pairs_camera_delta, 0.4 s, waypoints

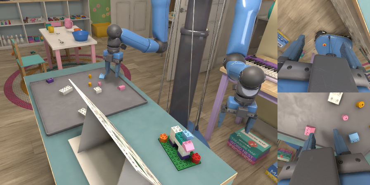R -145 -106 1101, -10 87 47, -92 -27 29, 47. L 381 135 812, -4 85 53, -96 -19 23, 94. Base. Camera 1394, 4 -85 -53

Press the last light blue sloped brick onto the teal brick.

R: position x=-74 y=-33 z=+105 rotation rx=+4.4 ry=-7.4 rz=-8.2 | L: position x=+0 y=+0 z=+0
